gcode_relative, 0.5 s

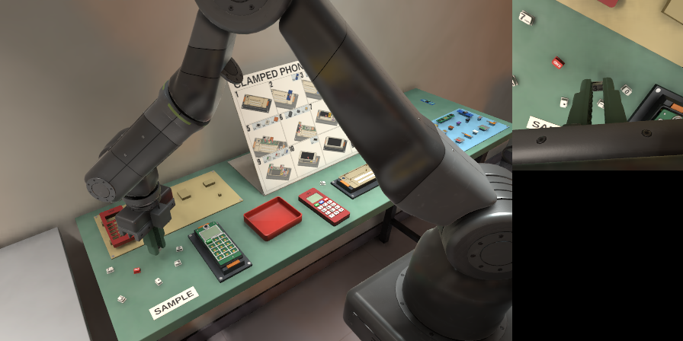R 470 362 41, 0 0 -100, 54 -84 0, 11. Base. Camera -87 442 594, 70 -41 -58, -53 -85 -4

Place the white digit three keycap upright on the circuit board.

G91 G1 X-37.9 Y-92.9 Z18.1 A-0.2 B-0.5 C-25.5 S9.4
